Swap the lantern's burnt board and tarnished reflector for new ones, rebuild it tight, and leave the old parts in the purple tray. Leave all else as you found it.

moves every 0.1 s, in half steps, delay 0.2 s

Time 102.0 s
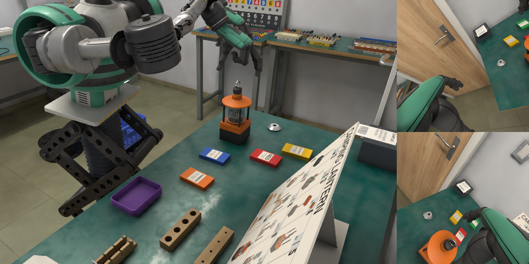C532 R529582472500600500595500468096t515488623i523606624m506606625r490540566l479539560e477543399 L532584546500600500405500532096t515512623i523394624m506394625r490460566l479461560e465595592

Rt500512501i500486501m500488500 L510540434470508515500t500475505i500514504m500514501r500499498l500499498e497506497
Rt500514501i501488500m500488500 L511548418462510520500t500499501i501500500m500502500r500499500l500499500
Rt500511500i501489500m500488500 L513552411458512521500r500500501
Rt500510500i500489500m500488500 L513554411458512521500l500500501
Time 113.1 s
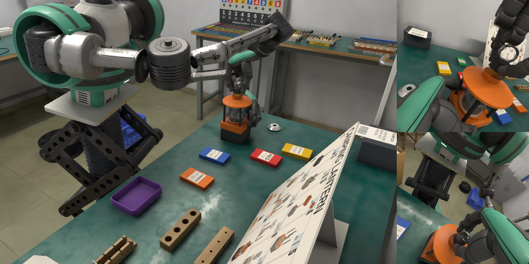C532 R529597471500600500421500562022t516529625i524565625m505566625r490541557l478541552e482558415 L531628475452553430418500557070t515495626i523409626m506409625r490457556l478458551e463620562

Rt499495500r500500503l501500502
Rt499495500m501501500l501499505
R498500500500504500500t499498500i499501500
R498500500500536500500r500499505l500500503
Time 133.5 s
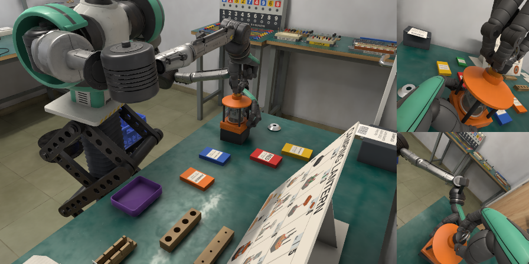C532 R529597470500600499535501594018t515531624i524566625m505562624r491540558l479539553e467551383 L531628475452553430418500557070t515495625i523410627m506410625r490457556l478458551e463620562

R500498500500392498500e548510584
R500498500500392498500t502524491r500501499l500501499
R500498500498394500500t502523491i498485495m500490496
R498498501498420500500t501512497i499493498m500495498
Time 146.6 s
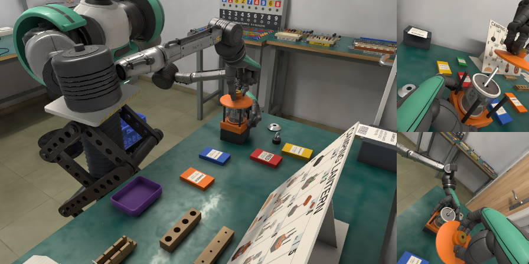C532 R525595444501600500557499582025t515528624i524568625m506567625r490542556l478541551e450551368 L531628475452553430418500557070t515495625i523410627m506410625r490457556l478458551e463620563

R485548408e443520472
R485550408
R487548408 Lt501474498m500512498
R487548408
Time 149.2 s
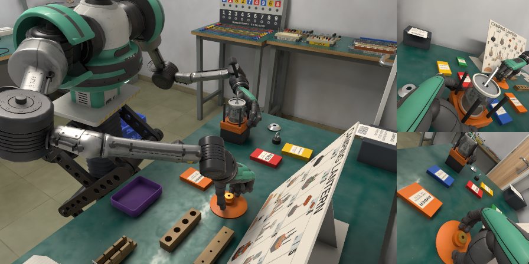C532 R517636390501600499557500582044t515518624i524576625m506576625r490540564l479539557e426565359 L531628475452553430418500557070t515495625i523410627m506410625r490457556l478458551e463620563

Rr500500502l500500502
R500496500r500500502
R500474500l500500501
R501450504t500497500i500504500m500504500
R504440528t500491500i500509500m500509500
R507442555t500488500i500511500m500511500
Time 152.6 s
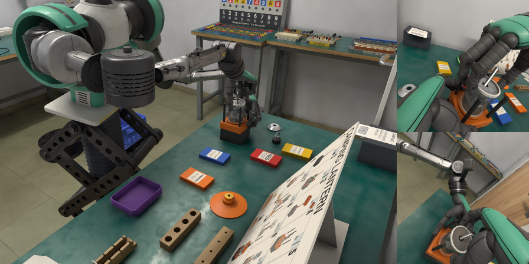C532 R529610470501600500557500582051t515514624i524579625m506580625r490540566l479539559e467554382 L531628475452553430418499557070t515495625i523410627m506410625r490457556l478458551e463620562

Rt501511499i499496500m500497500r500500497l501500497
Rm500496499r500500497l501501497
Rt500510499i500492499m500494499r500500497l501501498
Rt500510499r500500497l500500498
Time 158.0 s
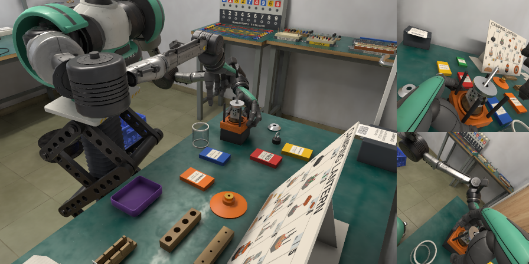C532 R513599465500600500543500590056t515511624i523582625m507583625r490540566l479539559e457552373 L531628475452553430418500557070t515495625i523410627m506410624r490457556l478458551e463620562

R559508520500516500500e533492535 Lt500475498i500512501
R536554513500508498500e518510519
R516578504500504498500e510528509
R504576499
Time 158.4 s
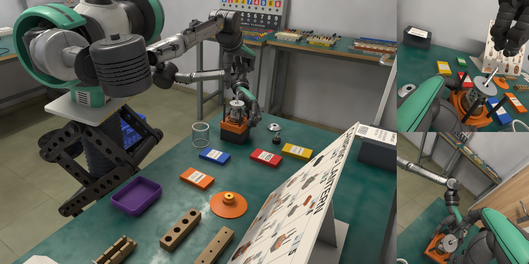C532 R527592470500600500556500583057t515511624i523583625m507583625r490540566l478539560e465547381 L531628475452553430418500557070t515495625i523410627m506410624r490457556l478458551e463620562

R498562500
R498542500
R498522500
hold
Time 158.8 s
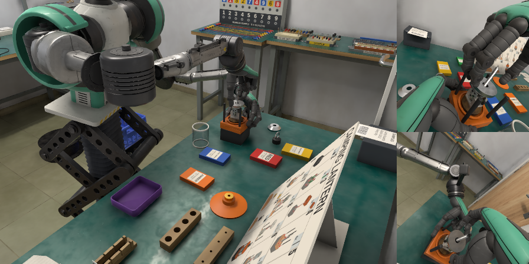C532 R529608471500600500557500582057t515511624i523583625m507583625r490540566l478539560e467554382 L531628475452553430418499557070t515495625i523410627m506410624r490457556l478458551e463620563

hold
R500498500t500503500i500497500m500497500
Rt500509500i500491500m500492500
Rt500502500i500499500m500499500
Rt500506500i500498500m500498500r500500499l501500499 Lt502475498
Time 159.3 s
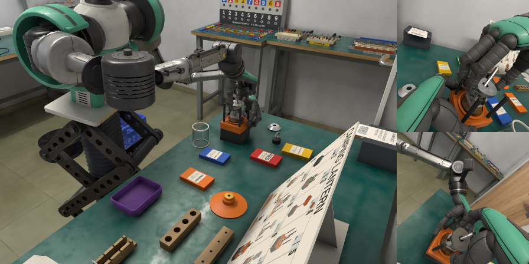C532 R529610470500600500557500582054t515512624i523581625m507581625r490540566l478539560e467555382 L531628475452553430418499557070t515495625i523410627m506410624r490457556l478458551e463620562

Rt500501500i500498500m500498500r500500499l501500500
Rt500504500i500495500m500495500r500500501
Rt500504500i500496500m500495500r500500501
Rt499500500i500499500m500495500
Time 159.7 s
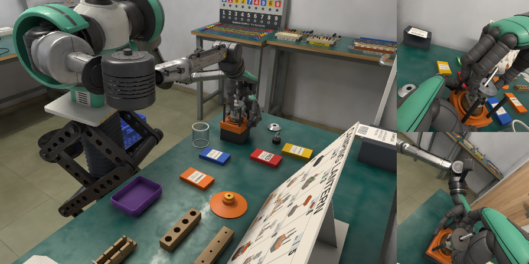C532 R529610470500600500557500582044t515518624i523576625m507577625r490540566l479539559e467555382 L531628475452553430418500557070t515495625i523410627m506410624r490457556l478458551e463620562

Rt500503500i500499500m500499500r500500499
Rt501508499i500497500m499497499r500500497l500500498
Rt501512498i500495499m499496498
Rr500500497l501500497
Rt501512498i499494499m500493498r500500497
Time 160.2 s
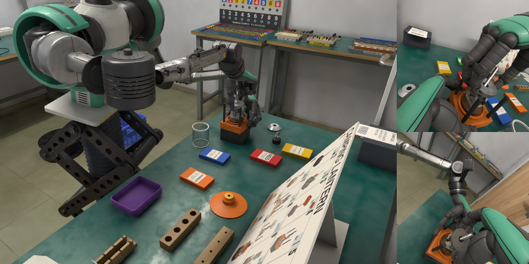C532 R529610471500600500557500582041t515519624i524575625m506575625r490540565l479539558e467555382 L531628475452553430418500557070t515495625i523410627m506410624r490457556l478458551e463620562

Rm500493499r500500497l501500498
Rr500500497l500500498
R500496500m500494499r500500497l500500498
R500480500
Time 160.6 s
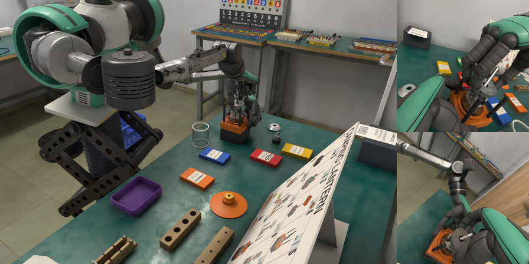C532 R529610471500600500557500582040t515520624i523574625m506574625r490540561l480539555e467555382 L531628475452553430418500557070t515495625i523410627m506410624r490457556l478458551e463620562

R500458500r500501497l500501498
R500436500
R497422497e496462499
R482424488500496500500t500511498r499501499l500501499
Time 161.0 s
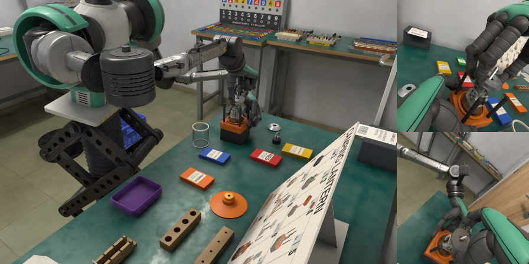C532 R529602470501600500557499582040t515520624i523574625m506575625r490541558l479540552e466552382 L531628475452553430418500557070t515495625i523410627m506410624r490457556l478458551e463620562

R465438475500494500500
R442472457500490502500
R429502446500486502500r500502499l500501499
R427534445500484500500
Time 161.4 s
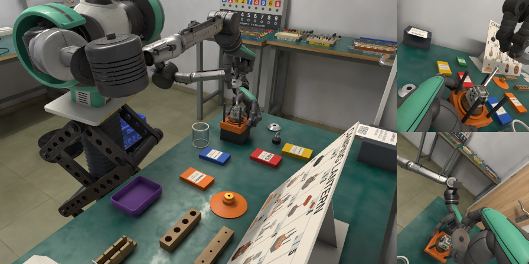C532 R524590467501600500555499584040t515520624i523574625m506575625r490541557l478541552e463547379 L531628475452553430418500557070t515495625i523410627m506410624r490457556l478458551e463620562

R432556449500484500500e436528452
R437568454500484502500e435528455
R439572456500484502500
R440572457500486502500
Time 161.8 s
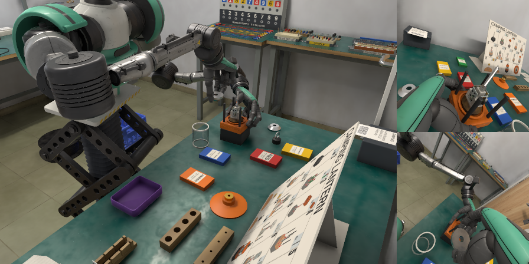C532 R508600454501600500543499590040t515520624i523574625m506575625r490543556l478542551e447553366 L531628475452553430418499557070t515495625i523410627m506410624r490457556l478458551e463620562

R441574455500486502500
R443572455500484500500
R442572457500484500500
R449576463500488500500
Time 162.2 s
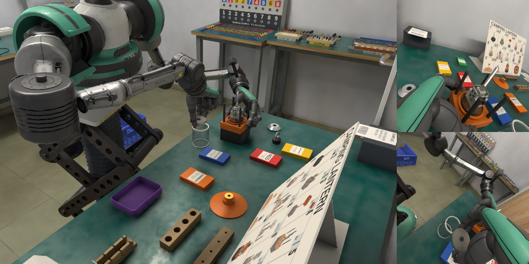C532 R497613446500600500535500594040t515520624i523574625m506575625r490543556l478542551e436558361 L531628475452553430418500557070t515495625i523410627m506410624r490457556l478458551e463620562

R458578469500490502500e461516493
R476574482500494502500e484514498
R492564492
R498546500
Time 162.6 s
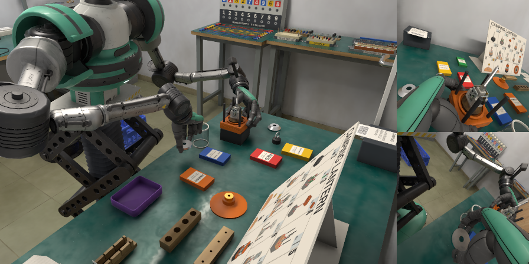C532 R486632438500600500526500597040t515520624i523574625m506575625r490543556l478542551e424563358 L531628475452553430418500557070t515495625i523410627m506410624r490457556l478458551e463620562

R500528500t500509499i500495500m500495499
R500512500t500503500i500498500m500498500
Rt500499500i500501500m500501500
Rt500499500i500502500
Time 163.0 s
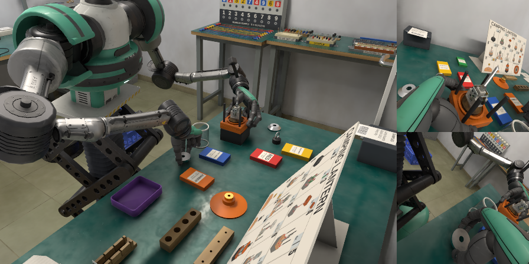C532 R486639438500600500526500597041t515519624i524574626m506575625r490543556l478542551e425566359 L531628475452553430418500557070t515495625i523410627m506410624r490457556l478458551e463620562

Rt500499500i500502500m500502500
Rt500498500i500503500m500503500
Rt500495500i500506500m500506500r500499501l500499501
Rt500495500r500500503
Rr500499504l501498505
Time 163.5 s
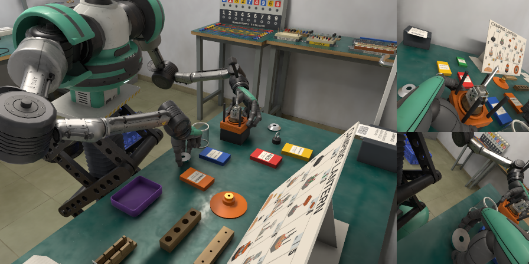C532 R486639438500600500526500597046t515517624i524577625m506578626r490543556l478542551e425566359 L531628475452553430418500557070t515495625i523410627m506410624r490457556l478458551e463620562

Rr500497504l501499503
Rr500498505l501499505 Lt503475498i499512500
Rr500500504l500499504
Rr500501503l500499504
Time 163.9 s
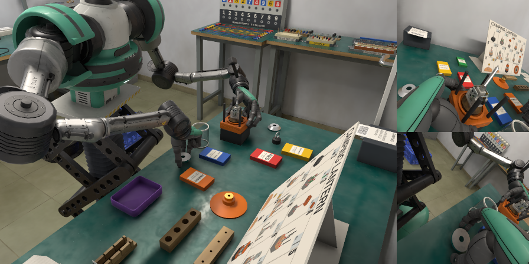C532 R486639438500600500526500597055t514512624i524582625m506582626r490540562l479540556e425566359 L531628475452553430418500557070t515495625i523410627m506410624r490457556l478458551e463620562

Rr500500502l500500502
hold
R500496502r500499501
R501472502
R507446506t501503500i500497500m500497500r500500501
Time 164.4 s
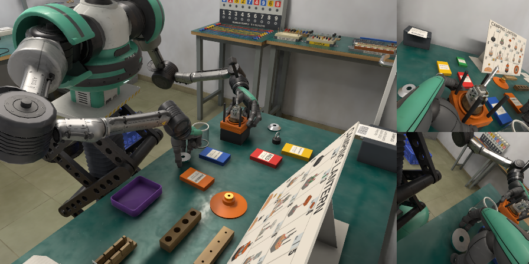C532 R486639438500600500526500597055t514512624i524582625m506582626r490540565l478539559e425566359 L531628475452553430418500557070t516495625i523410627m506410624r490457556l478458551e463620562

R522428518500504500500t501505500i500495500m500495500 Lt500475498
R541420533500510500500t500505500i500495500m500495500
R554416542500512500500t500504500i500495500m500495500e559472512
R558418543500512500500i500498500m500498500
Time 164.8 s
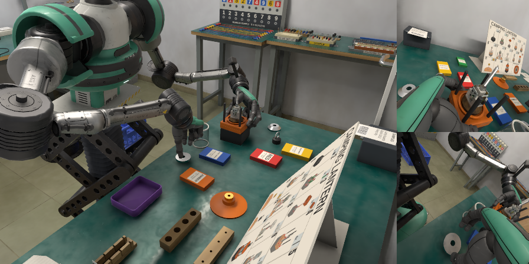C532 R488629440500600500527500596050t515515625i524579626m506579626r490540566l478539559e426564359 L531628475452553430418500557070t516495625i523410627m506410624r490457556l478458551e463620562

R558418543500514500500t500507499i500496499m500496499r500500498l501500498
R557418545500514500500t500501500i500499500m500499500r499500500l501500500
R557418545500512498500r500500501
R559420545500512498500r500500501l500500501e561460535
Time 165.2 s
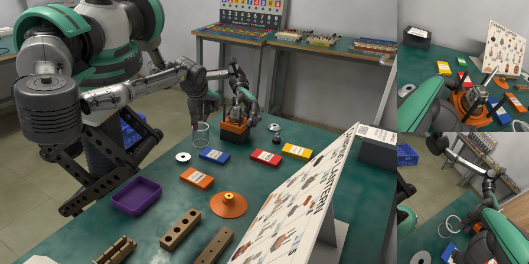C532 R500612449500600500536500593040t515520624i524574625m506575625r490540566l479539559e439558362 L531628475452553430418500557070t515495625i523410627m506410624r490457556l478458551e463620562

R563424546500514500500
R568436551500514500500
R575464557499514498500
R577494558499514498500
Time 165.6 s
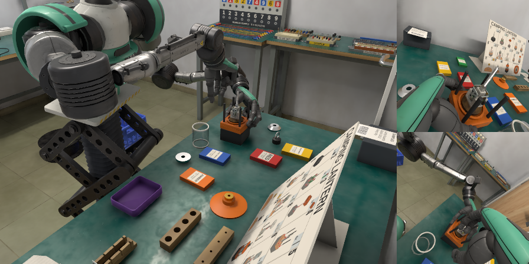C532 R515593460500600500546500589040t515519624i524574625m506574626r490540566l479539559e456549373 L531628475452553430418500557070t515495625i523410627m506410624r490457556l478458551e463620562

R556538542
R529572524500504498500e525524525
R511588507e507532506
R500586500e502536500
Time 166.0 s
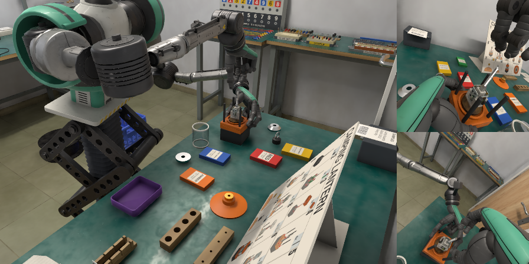C532 R528593470500600499553501585040t515519624i524574626m506574626r490540566l479539559e466549382 L531628475452553430418500557070t515495625i523410627m506410624r490457556l478458551e463620562

R498568500e499530498
R498550500e500522500
R500524500e500510500
hold
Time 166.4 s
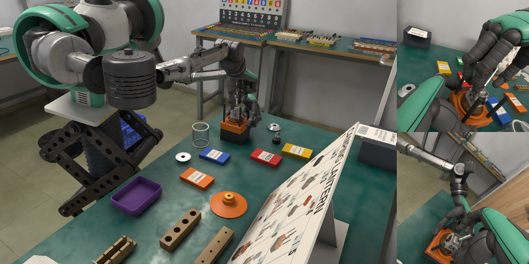C532 R529611471501600499553500585040t515519624i524574626m506574626r490540566l479539559e467556383 L531628475452553430418500557070t515495625i523410627m506410624r490457556l478458551e463620562

hold
Rt500503500i500497500m500497500
Rt500509500i500491500m500491500
Rt500512500i500488500m500488500
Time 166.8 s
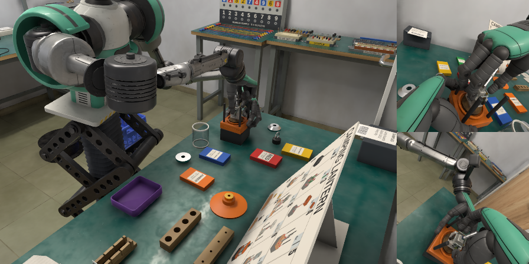C532 R529613471501600499553500585039t515520625i524573626m506574626r490540566l479539559e467556383 L531628475452553430418500557070t515495625i523410627m506410624r490457556l478458551e463620563

Rt500505499i500498499m500498499r500500499
Rt500501500i500498500m500499500r500500499
Rt500502499i499496499m500496499
Rt501507498i499494499m500494498r500500498l500500498
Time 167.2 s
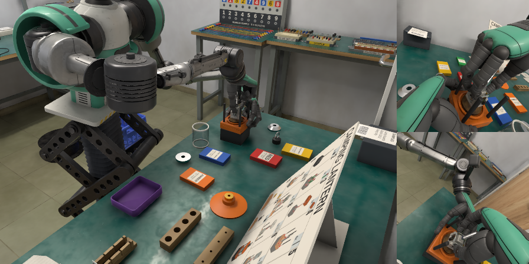C532 R529613471501600499553500585024t515528624i524566625m506567625r490540566l479539559e467556383 L531628475452553430418500557070t515495625i523410627m506410624r490457556l478458551e463620563

Rt501512497i499493498m500493497r500500497l501500497
Rm500494498r500500497
Rr500500497l501501497
Ri499493498r500500497
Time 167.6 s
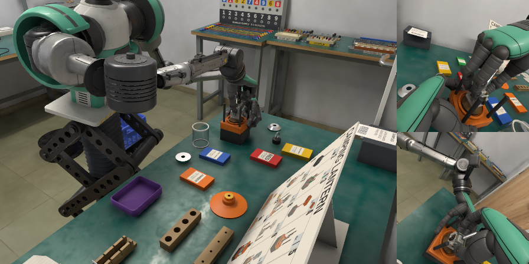C532 R530613471501600499553500585020t515529624i524564625m506565625r490540563l479539557e467556383 L531628475452553430418500557070t515495625i523410627m506410624r490457556l478458551e463620562

Rt501510497r500500497l500500498
Rr500501497l500500498
Rl500500498
Rr500501498l500501498
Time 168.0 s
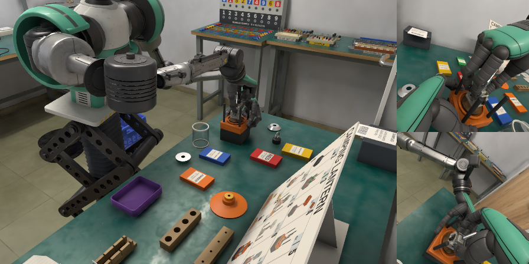C532 R529613471501600499553500585020t515529624i524564625m506565625r490540560l479540554e467556383 L531628475452553430418500557070t515495625i523410627m506410624r490457556l478458551e463620562

Rr500501498l500501498
hold
Rr499501499l500501499
Rr499501499
Rt500510498r500501499
Rr500501499
hold
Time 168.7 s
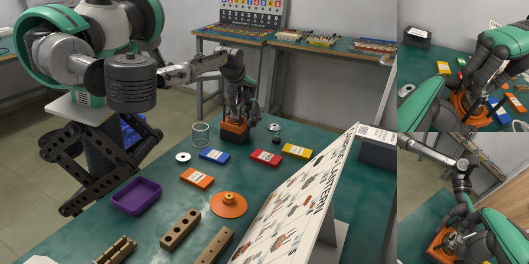C532 R529613471501600500553500585020t515529624i524564625m506565625r490542556l478542551e467556383 L531628475452553430418500557070t515495625i523410627m506410624r490457556l478458551e463620562

hold
hold
Rt501510497
hold
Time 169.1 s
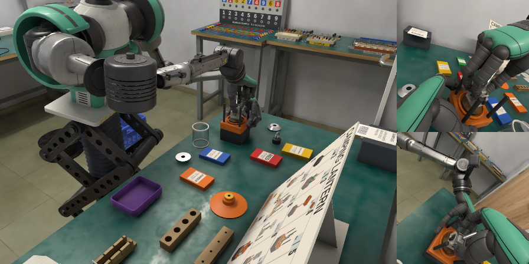C532 R529613471501600499553500585020t515529624i524564625m506565625r490543556l478542551e467556383 L531628475452553430418500557070t515495625i523410627m506410624r490457556l478458551e463620562

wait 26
Lt500475498i500512500m500512499
hold
hold
R498482500
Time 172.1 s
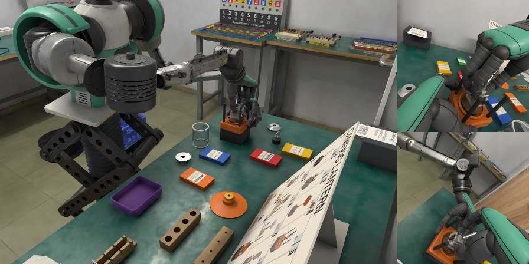C532 R529613471501600499553500585020t515529624i524564625m506565625r490543556l478542551e467556383 L531628475452553430418500557070t515495625i523410627m506409625r490457556l478458551e463620562

R498462500
R500438500
R500422500
R500412500e500462502
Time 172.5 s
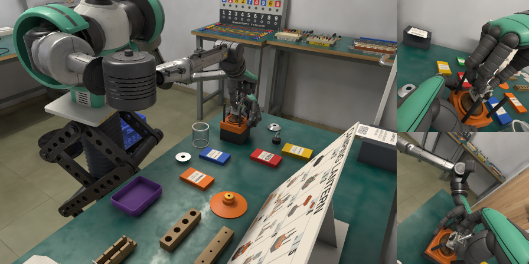C532 R529606471501600500553500585020t515529624i524564625m506565625r490543556l478542551e467554382 L531628475452553430418500557070t515495625i524410626m506409625r490457556l478458551e463620562

R499412498e498458501
R501422480500490500500e491472494
R505438456500478500500e487492487
R510478432500464500500e486518482
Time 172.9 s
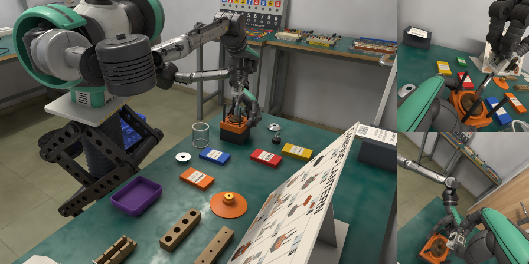C532 R529590470501600500552500585020t515529624i524564625m506564625r490543556l478542551e467548382 L531628475452553430418500557070t515495625i524410626m506409625r490457556l478458551e463620563

R511520418500454502500e488538483
R511554418500448502500e491548487
R509574428500448500500
R507580436498448500500
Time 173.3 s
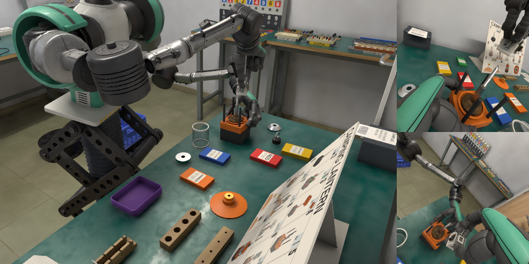C532 R531590453501600500522500598020t515529624i524564625m506564625r490543556l478542551e463553379 L531628475452553430418499557070t514495625i524410626m506409625r490457556l478458551e463620563

R507582438498450500500 Lt502475498
R507582438498450500500
R507584438498450500500e517528525
R507584444500454500500e522524530
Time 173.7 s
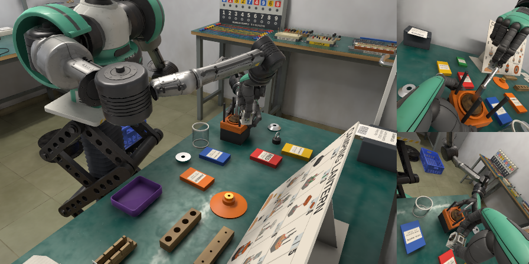C532 R533605441501600500490500599020t515529624i524564625m506564625r490543556l478542551e464560380 L531628475452553430418500557070t514495625i524410626m506409625r490457556l478458551e463620563

R505584452500460498500
R503580470499474498500
R501572488
R500552498498498500500
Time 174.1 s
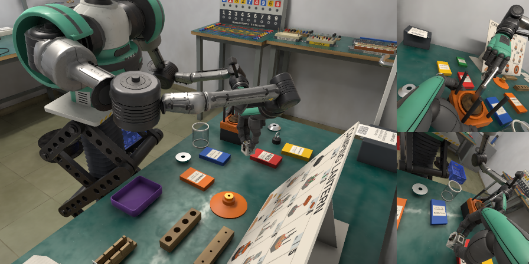C532 R534625430501600500458500591020t515529624i524564625m506564625r490543556l478542551e468569387 L531628475452553430418499557070t515495625i524410626m506409625r490457556l478458551e463620562

R500530500t501509498i500495499
R500514500t500504499i500498499m500498499
Rt500499500i500501500m500501500
Rt500499500
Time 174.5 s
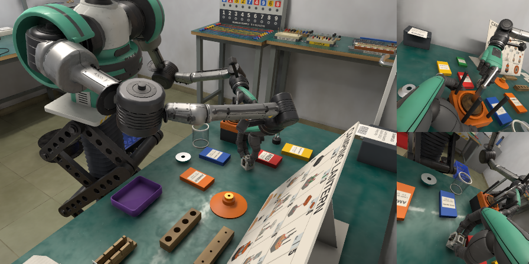C532 R534633429501600500457500590021t515529624i524564625m506564625r490543556l478542551e469572389 L531628475452553430418500557070t515495625i524410626m506409625r490457556l478458551e463620562

Rt500499500i500502500m500502500
Rt500498500i500503500m500503500
Rt500496500i500506500m500505500r500500501
Rt500493500i500507500m500506500r500499502l500499501
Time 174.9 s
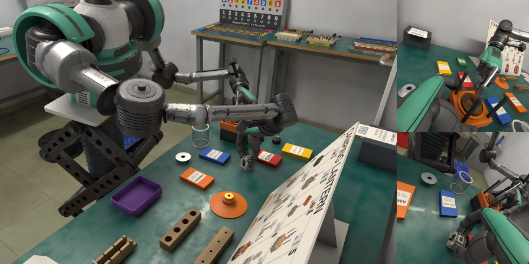C532 R534634429501600500457501590025t515527624i524566625m507567625r490543556l478542551e469572389 L531628475452553430418500557070t515495625i524410626m506409625r490457556l478458551e463620562

Rt500495500r500498506l501498505 Lt503475498m499512499
Ri500502500r500499504l500499504
R500496500r500499507l501499506
R500482500
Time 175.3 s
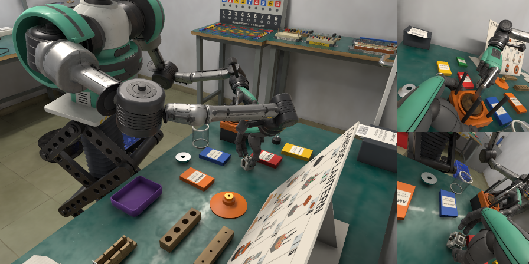C532 R534634429501600500457501590037t515521624i524573625m507573625r490541561l478540555e469572389 L531628475452553430418500557070t516495625i523410626m506409625r490457556l478458551e463620562

R500464500r500499503l501499503
R500456500r500500502e500476490
R498458500r500500501l500500501
R498472500
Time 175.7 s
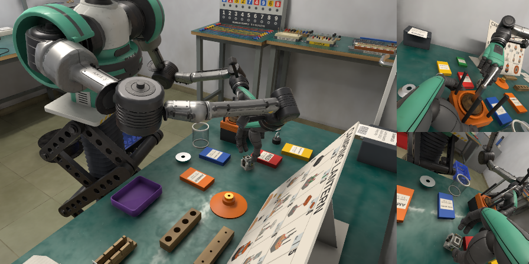C532 R534628429501600500457501590037t515521624i524573625m507573625r490540565l479539559e469569387 L531628475452553430418500557070t516495625i523410626m506410625r490457556l478458551e463620562

R500488500
hold
Lt500475498
hold
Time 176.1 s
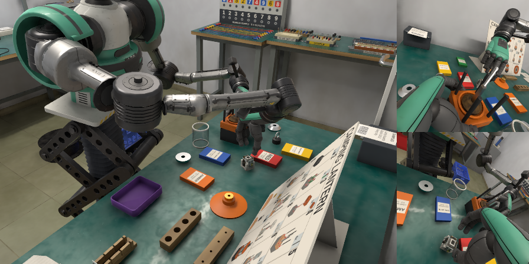C532 R534624429501600500457501591038t515521624i524573625m507573625r490540566l479539560e468568386 L531628475452553430418500557070t516495625i523410626m506410625r490457556l478458551e463620563

Rt500498501i499503501m500498499
Rt500489502i498513502m499485490
Rt500478501i495524501m499475474
Rt500473499i494526498m499477462
